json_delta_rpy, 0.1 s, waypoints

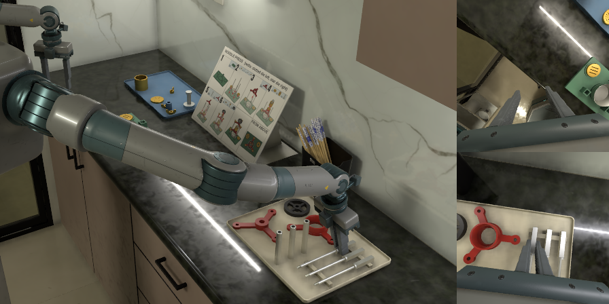R 569 -776 21, 25 -8 -96, -33 -94 0, 11. L 577 439 140, 0 1 -100, 50 -87 0, 67. Base. Camera -674 -1359 1140, 67 53 -52, 63 -78 1

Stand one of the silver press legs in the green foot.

{"right": {"position": {"x": -0.2, "y": 0.8, "z": 15.4}, "rotation": {"roll": 0.3, "pitch": 0.2, "yaw": 0.5}, "grip": 0.00}, "left": {"position": {"x": -0.1, "y": 1.0, "z": -0.3}, "rotation": {"roll": -0.1, "pitch": 0.0, "yaw": 0.0}}, "base": {"forward": -0.2, "left": -0.7, "turn_left": 0.0}}
